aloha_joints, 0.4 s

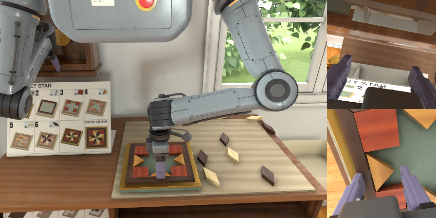R joints -33 26 -74 113 70 -63 -83, -13 -88 60, 1 0 -100, 100 0 1, 60. L joints -18 14 8 144 84 -105 -77, 336 380 323, 56 0 -83, 0 -100 0, 94. Torso joints 566. Base. Camera -678 -65 595, 90 -5 -42, -5 -100 0
[-0.310, 0.251, 0.136, 2.508, 1.458, -1.837, -1.338, 1.00, -0.571, 0.452, -1.296, 1.978, 1.219, -1.098, -1.453, 0.63, 0.566, 0.000, 0.000, 0.000]

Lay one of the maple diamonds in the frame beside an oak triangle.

[-0.309, 0.252, 0.137, 2.507, 1.457, -1.838, -1.338, 1.00, -0.581, 0.462, -1.259, 1.955, 1.104, -1.096, -1.362, 0.06, 0.566, 0.000, 0.000, 0.000]
